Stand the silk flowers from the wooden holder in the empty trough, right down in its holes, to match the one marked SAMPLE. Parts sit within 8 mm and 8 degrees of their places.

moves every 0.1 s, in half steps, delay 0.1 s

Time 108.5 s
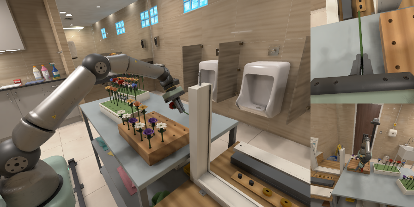C520 R531579436539586468416518448005e443508395

R504392504525518486500
R504392504525518486500
R503394506527518488500
R497398508527518488500
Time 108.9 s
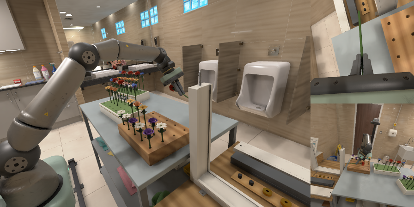C520 R532555437544587479413536466005e438500390

R483404511527518488500
R467416517529518489500
R448436523529518491500
R428452526529518491500
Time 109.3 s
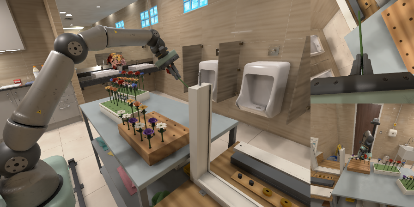C520 R525537440550586492413549488005e429491384

R412464532529518491500
R405474534530518493500
R401482537530518495500
R399482535530516497500
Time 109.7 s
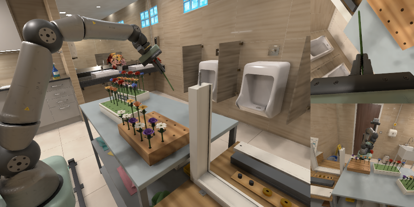C520 R504531448555584504417554512005e413481377

R399480535530516497500
R399480535530516499500
R399482537530516499500
R401482537530516499500
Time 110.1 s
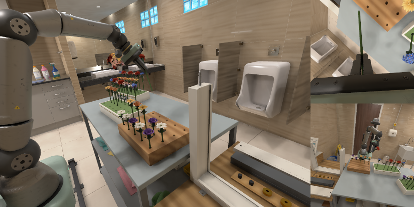C520 R482526456558580516421550535005e400476369

R399482537530516501500
R399482535530514501500
R402486532530514503500
R409496534532514503500
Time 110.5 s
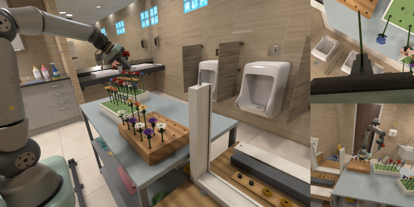C520 R459522464560575528426539554005e393474363

R424514529532514503500
R442534521531514505500
R463558515533514507500
R477580514533512507500
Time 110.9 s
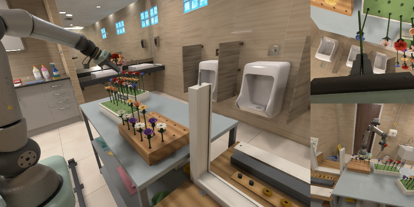C520 R446530469561569539432521570005e389473360

R493588515533512507500
R508586519531512507500
R523568534523506506500
R534546549512502505500
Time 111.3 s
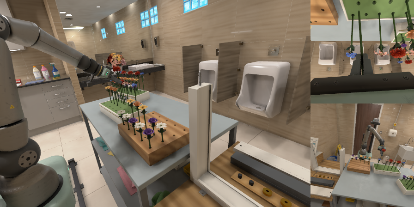C520 R447547474561562549436502577005e392474366

R543526557
R543512557502502500500
R529512538
R513518517
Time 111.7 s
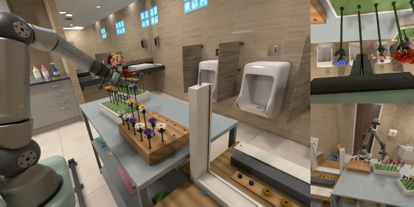C520 R456552486561562549437500578005e397478378

hold
R500504500
hold
R500500500
R500502500
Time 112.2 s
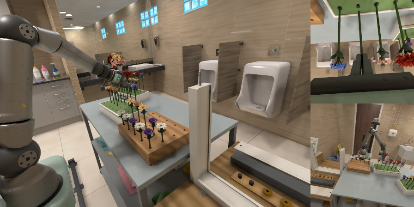C520 R456554486561562549437500578005e397478379

R502512498
R502526496
R500538498
R500546500
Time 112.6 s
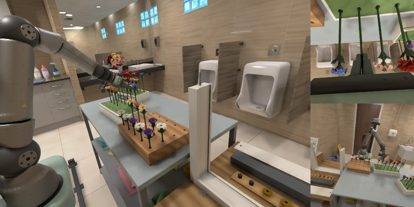C520 R456559486561562549437500578005e398479381

R500550500
R500546500
R500534500
R500522500
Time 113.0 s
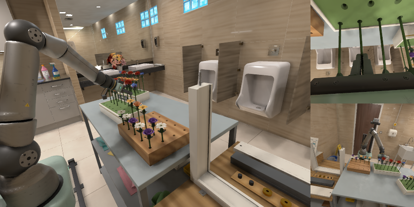C520 R456569486561561549437500578005e398481385

R500512498
hold
hold
hold
R500500500500500500524
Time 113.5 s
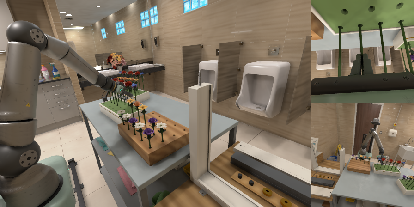C520 R456570485561561550437500578005e398481386

hold
hold
hold
hold
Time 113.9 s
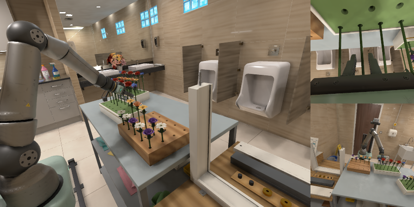C520 R456570485561561550437500578029e398481386

hold
R491490493
R481480486
R466466473
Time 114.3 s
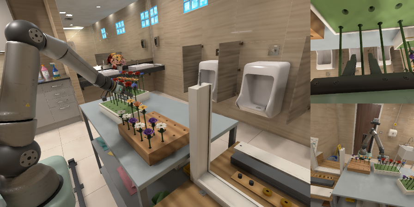C520 R454568484561561550437500578029e397480383

R459458465
R465464469
R476478482
R487490493
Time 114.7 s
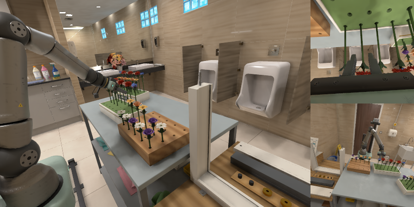C520 R447561478561561550437500578029e393476374

hold
hold
hold
hold
B500495500
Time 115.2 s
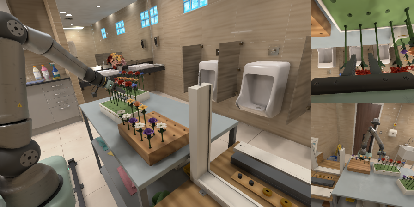C520 R446560478561561550437500578029e393476373

B500483500
B500470500
B500465500
B500472500
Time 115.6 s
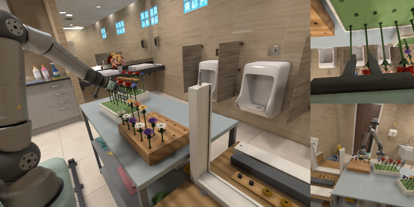C520 R452560470561561549437500578029e400476365

B500487500
hold
hold
hold
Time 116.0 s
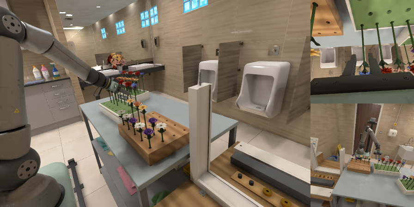C520 R455560466561561550437500578029e401476362

hold
hold
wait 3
R500498500e499508494
Re497514490
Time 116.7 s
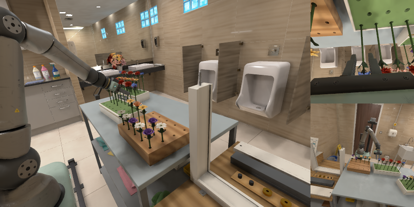C520 R455560466561562549437500578029e401477362

Re497516490
Re497518488
Re497524488
Re497526486
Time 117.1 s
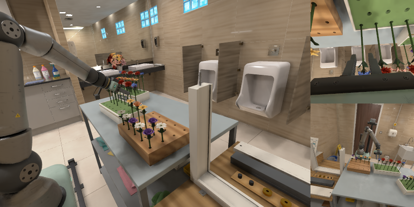C520 R455560466561561550437500578029e401481359

Re497528484
Re497532484
Re497536484
Re497538484
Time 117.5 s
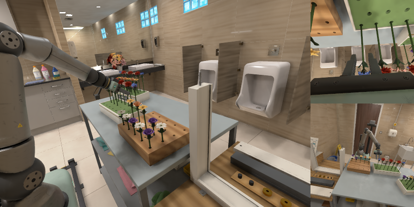C520 R455560466561562550437500578029e400488356

Re497538484
R500498500e497538486
Re495538488
Re495538488
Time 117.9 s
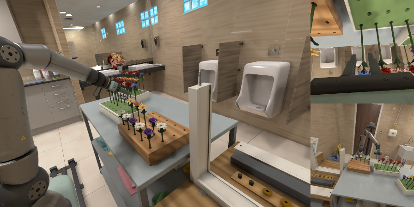C520 R455560466561562549437500578029e399497353

Re497538490
Re497538490
Re497538492
Re497538492
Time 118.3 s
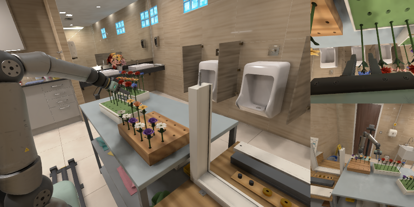C520 R455560466561562549437500578029e398505351

Re499538492
Re499538494
Re498538496
R500502500e498532496
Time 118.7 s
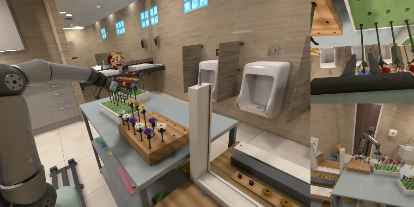C520 R455560466561562549437500578029e398514349

Re500526498
Re500520498
hold
Re500510500
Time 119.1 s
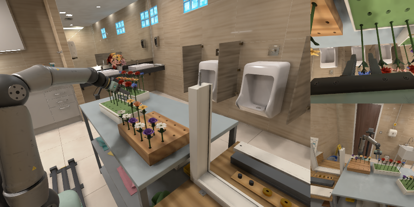C520 R455560466561562550437500578029e398518349

R500502500
hold
hold
hold
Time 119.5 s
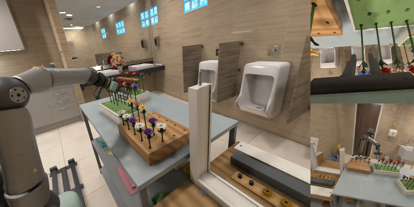C520 R455560466561562550437500578029e398519349

hold
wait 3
R493502487
R481504469
R467508443500502500500
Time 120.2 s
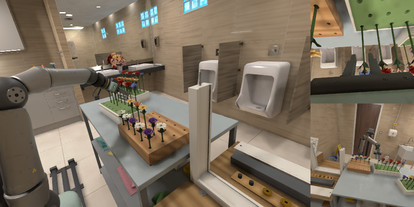C520 R453561463561561550437500578029e397519346

R457514423e481498421
R452518412500502500500
R454524410500504500500
R460532407500506500500
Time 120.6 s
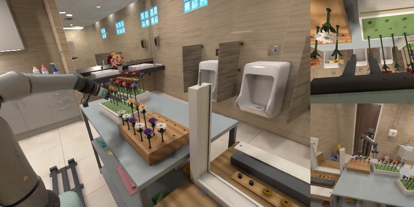C520 R443564444563561549439500579029e392519327

R468540410498506500500
R486548427498506500500
R506554449498506502500e497508466
R530560475e506500497
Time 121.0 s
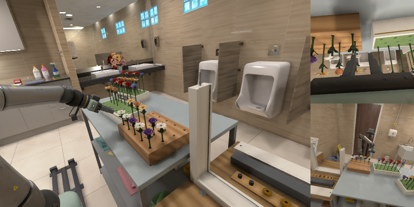C520 R439575428565561546442500582029e389521313

R546562498500502500500e506494524
R547554512
R540542519
R530530520
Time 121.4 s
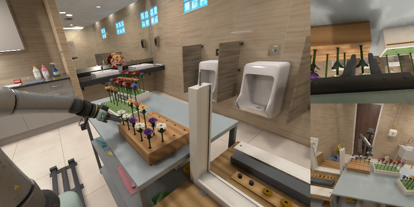C520 R449586430565561545443500582029e391520320

R521522516
R513510509
hold
hold
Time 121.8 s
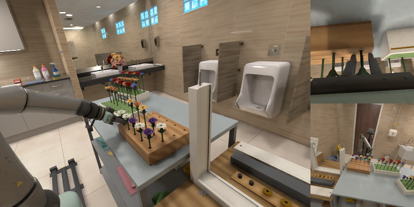C520 R452589432565561545443500582029e391519325

hold
hold
hold
R498500500
R498500502
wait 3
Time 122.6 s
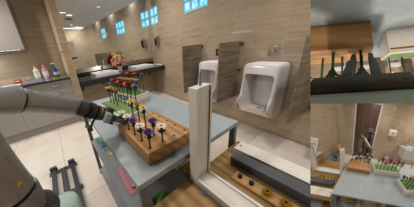C520 R452589432565561545443500582029e391519325

R502500498
R502500496500500500471
hold
hold
hold
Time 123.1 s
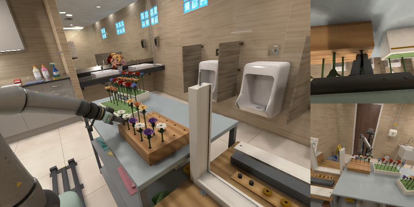C520 R452589432565561545443500582005e391519324

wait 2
R500486500
R500470500
R500458500
R500454500
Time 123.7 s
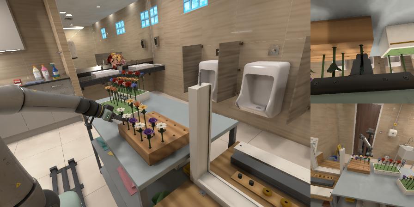C520 R452583432565561545443500582005e391519322

R500448500
R498446502
R489456515
R479468532
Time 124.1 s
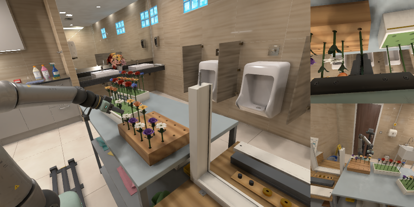C520 R451572433565561545443500582005e391520320

R463478555498500500500
R448482573
R441488581500498502500
R441490581
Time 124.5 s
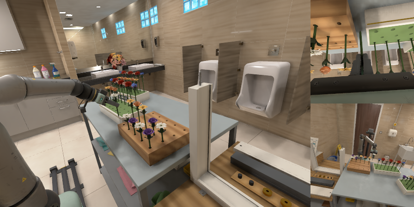C520 R441568448564562545443500582005e393518332

R441492583500498500500
R441494583500498500500
R439496583500496500500
R441496583
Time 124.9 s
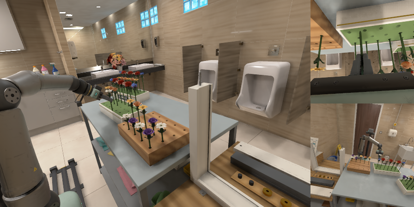C520 R427567466563563545442500581005e394519350

R441496585502498500500
R441496585502496498500
R443498585502496496500
R445500587504496498500e479532582
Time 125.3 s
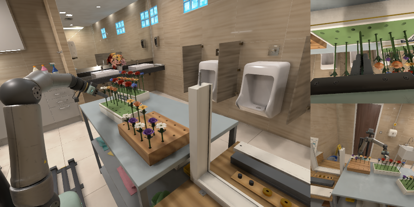C520 R415566485563562547440501580005e394524369

R449502591504496498500
R451504590502496498500
R458508592
R456508592502496500500
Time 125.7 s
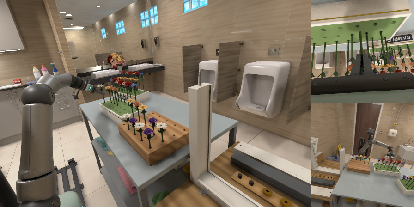C520 R404567506563561549439500579005e388535389

R459512590
R463516581500498500500
R475522556
R486522529
